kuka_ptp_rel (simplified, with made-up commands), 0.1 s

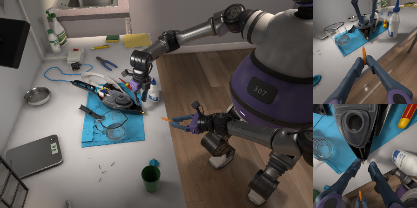R joints 46 48 -39 96 -121 103 115, 515 -355 91, 7 -3 -100, -99 -10 -6, 20. L joints 78 6 -118 92 -20 -25 -70, 465 -177 60, 40 -83 -38, -90 -44 3, 6. Torso joints 133. Camera 934 297 800, -45 -57 -69, -78 62 -1

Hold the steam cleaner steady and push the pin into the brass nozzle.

R: PTP_REL {A1 1.04, A2 0.62, A3 -0.89, A4 -1.26, A5 1.55, A6 0.12, A7 0.39}
L: PTP_REL {A1 0.53, A2 -0.43, A3 -0.49, A4 0.11, A5 -0.09, A6 0.19, A7 -0.46}
L: GRIP(0.3)
SET_torso({t1 -1.7})
